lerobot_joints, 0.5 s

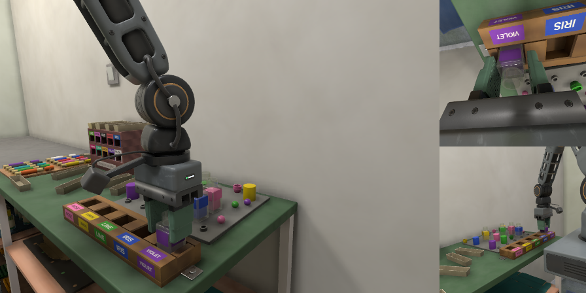R joints 23 22 130 0 28 -22, 375 -133 62, 0 0 -100, 1 100 0, 40. Torso joints 509. Base. Camera 143 -418 250, 77 61 -18, 62 -78 -1
{"j1.pos": 22.8, "j2.pos": 21.9, "j3.pos": 129.8, "j4.pos": -0.4, "j5.pos": 28.3, "j6.pos": -22.1, "grip.pos": 43, "t1.pos": 509.1, "forward.pos": 0.0, "left.pos": 0.0, "turn_left.pos": 0.0}

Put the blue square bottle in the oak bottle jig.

{"j1.pos": 15.1, "j2.pos": 21.1, "j3.pos": 118.0, "j4.pos": 0.0, "j5.pos": 41.0, "j6.pos": -14.2, "grip.pos": 53, "t1.pos": 509.1, "forward.pos": 0.0, "left.pos": 0.0, "turn_left.pos": 0.0}
